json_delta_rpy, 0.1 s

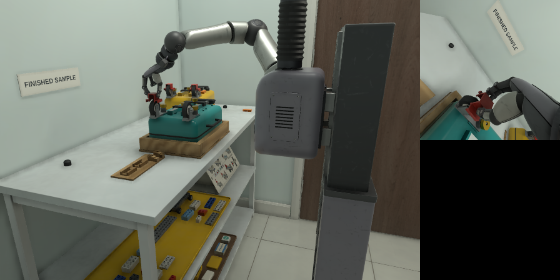R 532 -158 972, 1 -10 -99, 100 -2 1, 21, tips 14 22 104, 20 55 105, 5 55 105, -9 36 47. Base. Camera -31 799 1153, 33 -89 -31, -94 -34 -1

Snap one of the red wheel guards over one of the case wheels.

{"arm": {"position": {"x": -0.7, "y": 0.1, "z": -1.2}, "grip": 0.07}}
